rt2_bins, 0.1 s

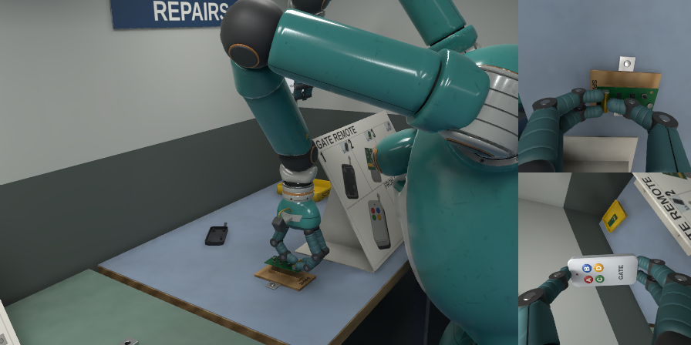R 389 -117 387, 32 -65 -69, -44 54 -72, 89, tips 0 -55 146, 12 51 146, -12 51 146. L 331 77 32, 0 0 -100, 95 -32 0, 3, tips 0 11 129, 12 -9 130, -12 -9 130. Base. Camera 121 929 486, 31 -91 -28, -95 -31 -3

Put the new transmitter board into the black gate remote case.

0 128 128 128 128 128 128 105 128 128 128 128 128 128 128 128 128 128 128 137 128 128 128 255 128 128 128 128 128 128 128 128 128 128 128 128
